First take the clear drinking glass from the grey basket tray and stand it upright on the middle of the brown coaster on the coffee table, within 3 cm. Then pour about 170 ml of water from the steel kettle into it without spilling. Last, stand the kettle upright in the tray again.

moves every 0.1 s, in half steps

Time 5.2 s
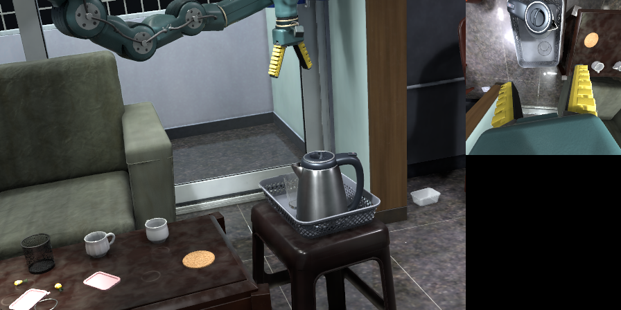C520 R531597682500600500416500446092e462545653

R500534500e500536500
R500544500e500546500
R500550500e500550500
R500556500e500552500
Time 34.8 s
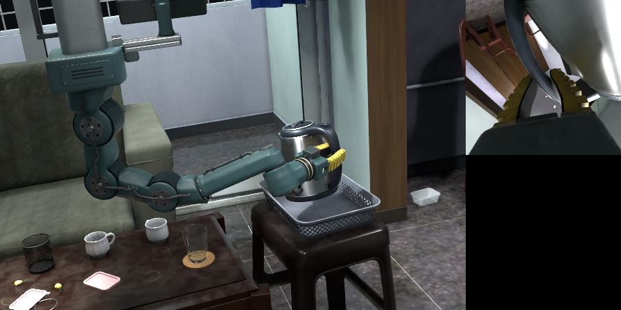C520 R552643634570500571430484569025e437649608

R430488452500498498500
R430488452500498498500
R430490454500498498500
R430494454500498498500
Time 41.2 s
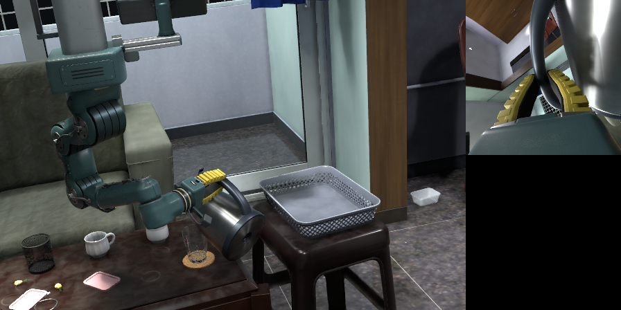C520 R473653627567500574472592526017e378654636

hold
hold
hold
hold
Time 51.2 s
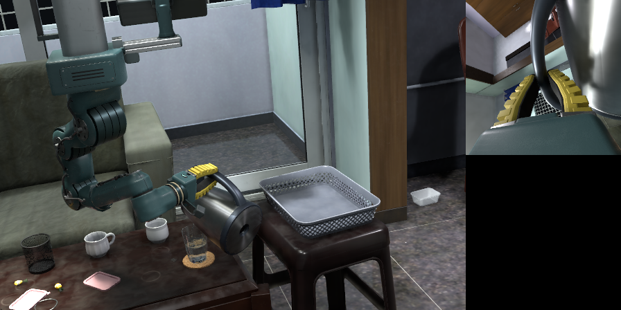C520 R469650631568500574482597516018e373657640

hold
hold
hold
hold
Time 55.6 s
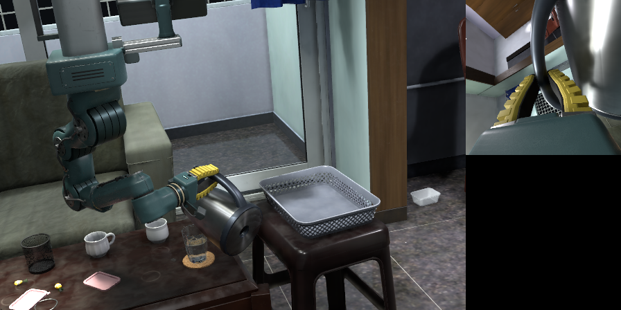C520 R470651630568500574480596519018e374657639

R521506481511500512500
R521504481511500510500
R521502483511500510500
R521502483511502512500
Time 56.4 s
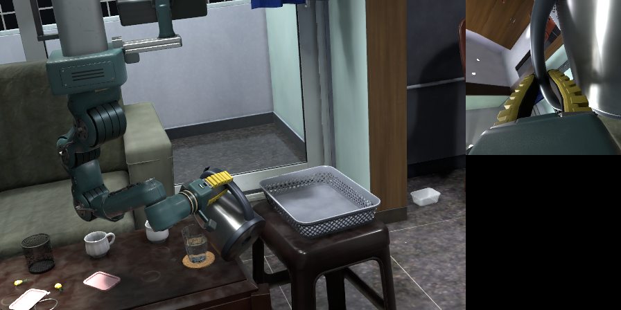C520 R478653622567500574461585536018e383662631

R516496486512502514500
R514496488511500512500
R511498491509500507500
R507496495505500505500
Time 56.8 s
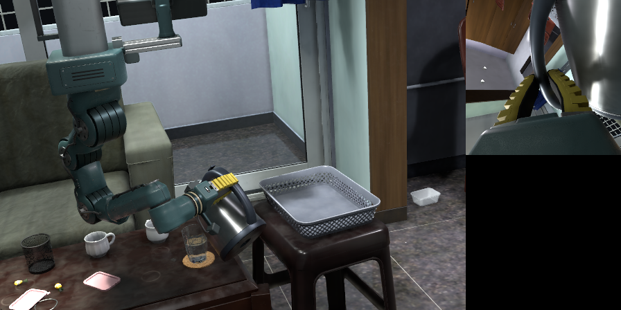C520 R481653620568500574454578542017e386663628

hold
hold
R500496500502500500500
hold
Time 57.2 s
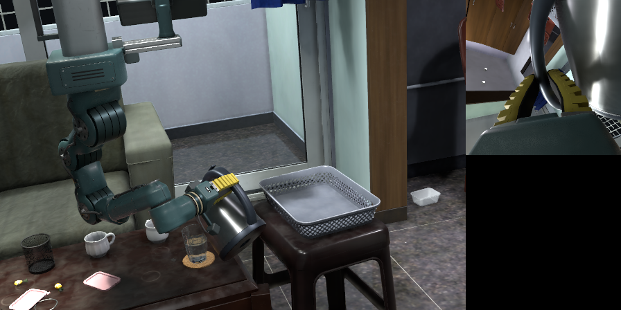C520 R481653619568500574453577543017e386663628

R502498500
R500498502500500500500e498486502
R495496505499500496500
R490496511495500493500
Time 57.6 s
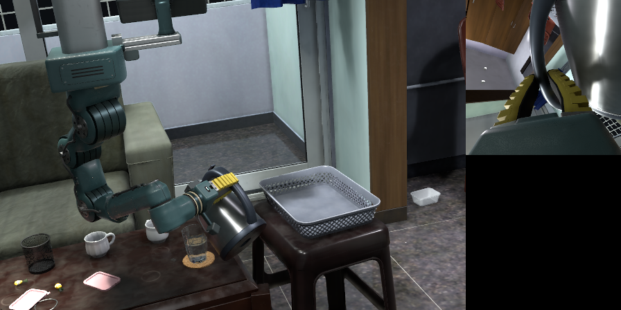C520 R481653620568500574455579542017e386661629

R486498514491500491500
R484496514489500488500
R484496516490498487500
R484494516490498487500
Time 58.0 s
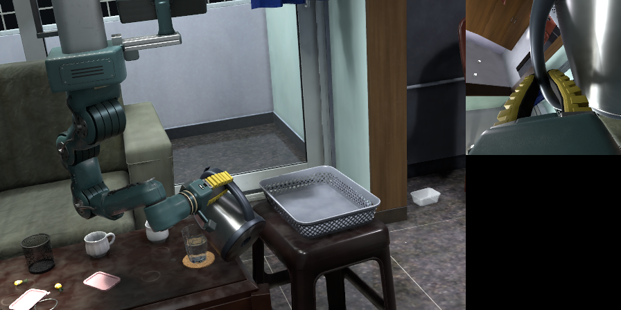C520 R477653623567500574462586535017e382660632

R484494516489500488500
R484496516489500488500
R483494518490498487500
R486490516490498487500
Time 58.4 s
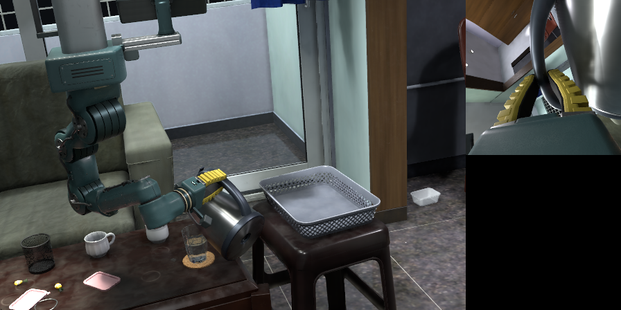C520 R473652627567500574471592527017e378658636

R486490512491500489500
R488490511493500491500
R490490511493500493500
R491492509493500491500
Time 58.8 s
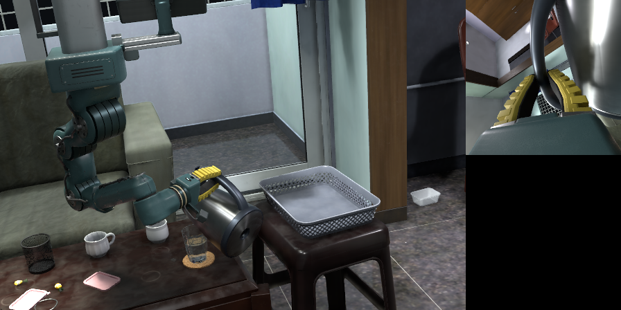C520 R470651629567500574477595521018e375656638

R491492509493500491500
R493492509495500493500
R495492507495500493500
R497492506
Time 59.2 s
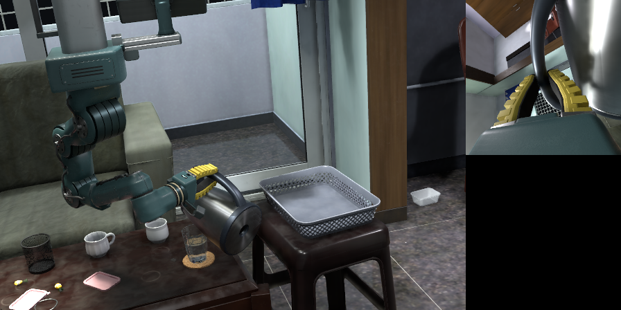C520 R468650631568500574482597517018e373655640

R500494502497498496500
R500496500e502524500
Re500522500
Re498514500
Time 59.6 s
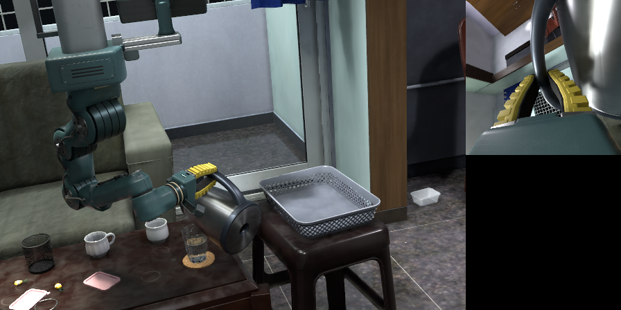C520 R468650631567500574483597516018e373657640

Re498508500
Re498508500
hold
hold
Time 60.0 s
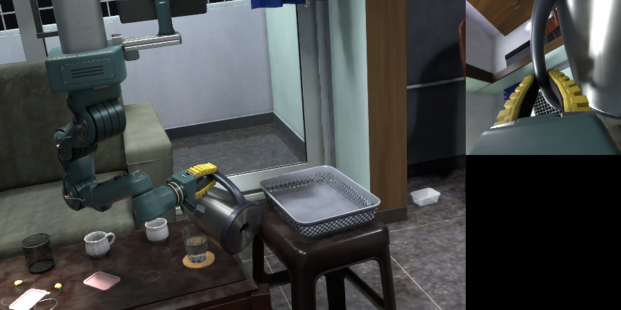C520 R468650631567500574483597516018e373657640

hold
hold
hold
hold
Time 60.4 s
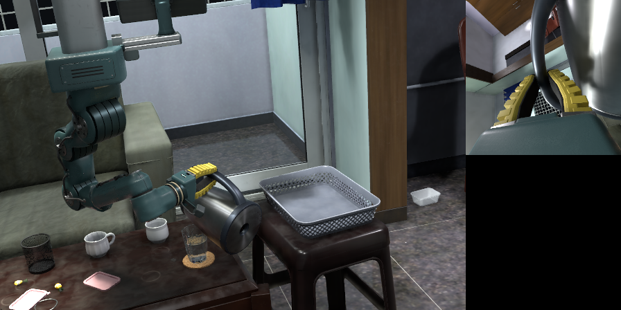C520 R468650631567500574483597516018e373657640

hold
hold
hold
hold
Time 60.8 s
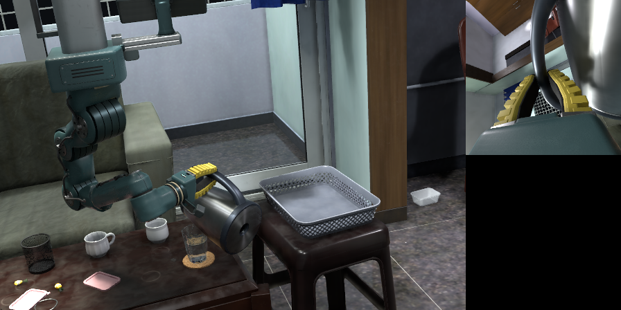C520 R468650631567500574483597516018e373657640

hold
hold
hold
hold
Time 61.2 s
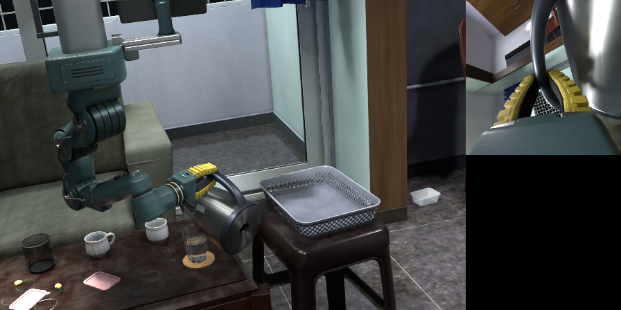C520 R468650631567500574483597516018e373657640

hold
hold
hold
hold
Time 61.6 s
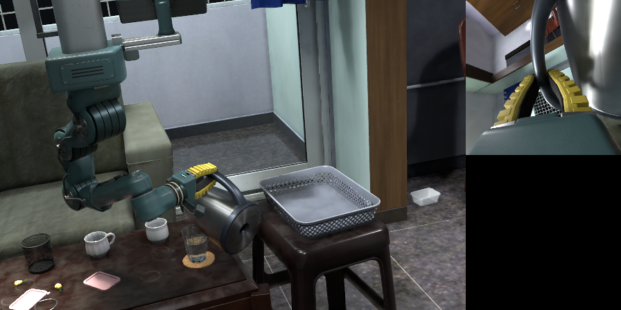C520 R468650631567500574483597516018e373657640

hold
hold
hold
hold
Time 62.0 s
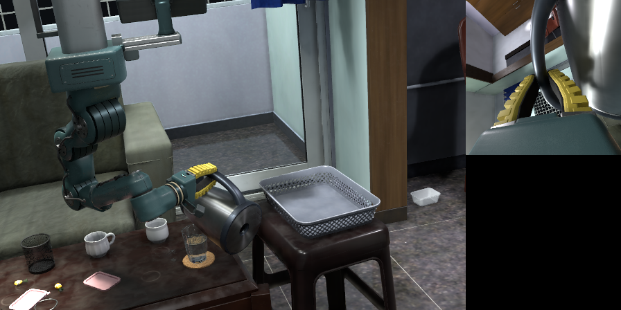C520 R468650631567500574483597516018e373657640

hold
R502498500
R507500495502502502500
R512502489505502505500
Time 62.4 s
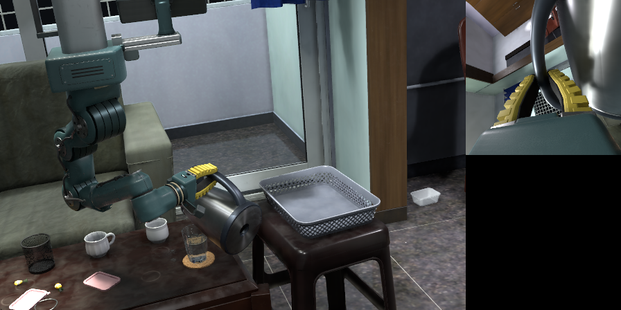C520 R469650631567500574481597517018e374657640

R516504484509502507500
R521508481511502512500
R523506481511500512500
R521504483511500512500
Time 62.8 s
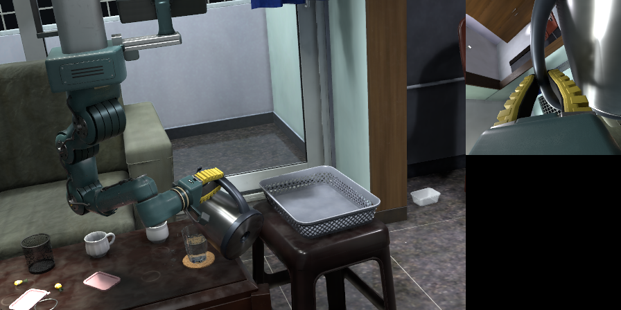C520 R473652627568500574473593525018e378660636

R521502483511502512500
R521498483513502512500
R521496483513500512500
R519496482512500514500
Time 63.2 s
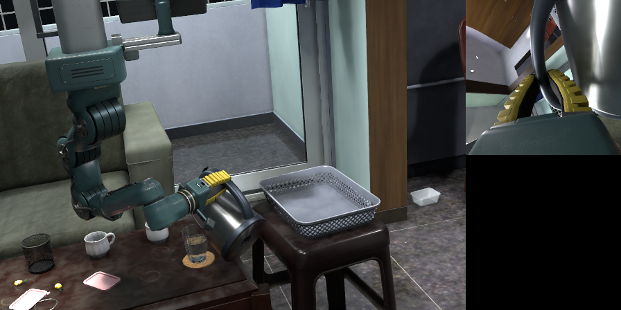C520 R477653623568500573464587534018e382662632

R518498484512500514500
R516498486513502512500
R514498488511502510500
R511496491509500509500
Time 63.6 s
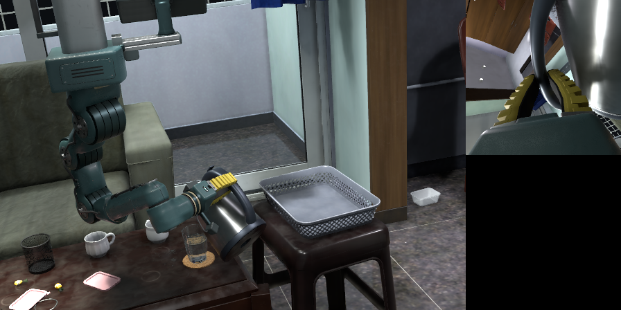C520 R480653620568500573456580541017e385663629

R507496495
R502496498504500503500
hold
hold
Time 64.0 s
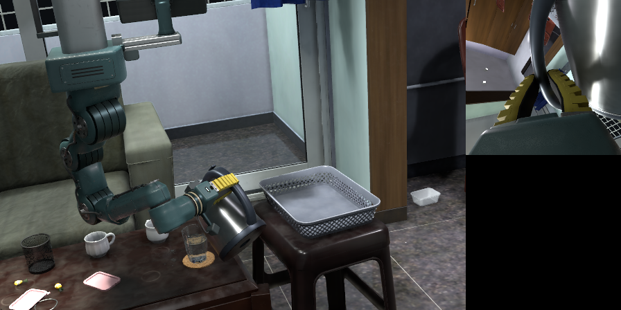C520 R481653619568500573453577543017e386663628

hold
R509498493503500504500
R518498486509500509500
R530498476514500514500
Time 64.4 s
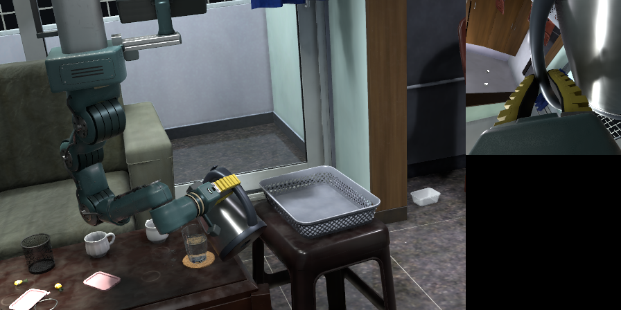C520 R483653618568500573451574545017e388664627

R539500467518500519500
R544502461519500521500
R542502461521500521500
R537498467521502523500
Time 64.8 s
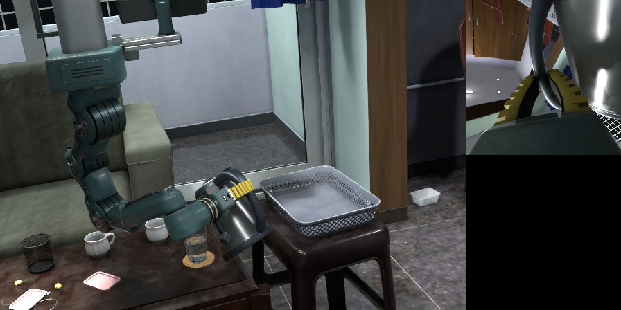C520 R492654610567500574441559554018e397666618

R532494470521502525500
R530488474523502525500
R527480477523502523500
R527470481523500525500
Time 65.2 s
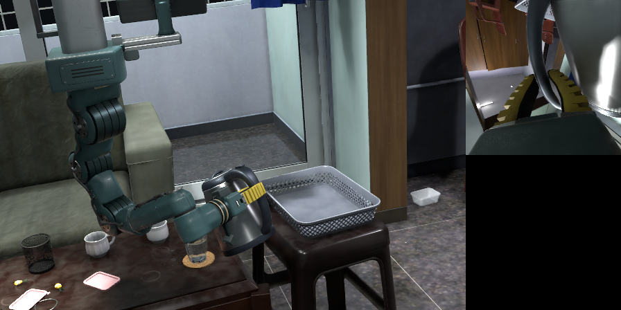C520 R498652604568500574433540562018e403666612

R528462486523500525500
R537442497519502521500
R546430514518502519500
R562442533516502514500
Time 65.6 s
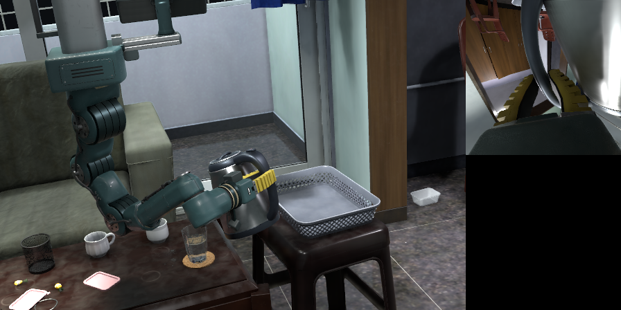C520 R506641604568500574428521566020e410663607

R574466546515502512500
R580486553513502512500
R581500555512502514500
R583508556512504514500
